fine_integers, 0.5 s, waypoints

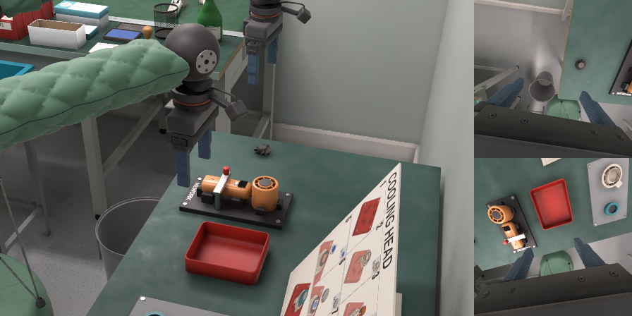R 839 -85 182, 0 0 -100, 6 -100 0, 80. L 797 353 164, 0 0 -100, 0 -100 0, 110. Camera 1252 -900 801, -32 77 -55, 92 39 1
83866,-8470,18216,31386,865,-45,8000,79685,35334,16354,31410,10,-39,11000

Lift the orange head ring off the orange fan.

90720,7512,11577,31373,1878,-53,8000,79709,35343,16331,31418,11,-23,11000
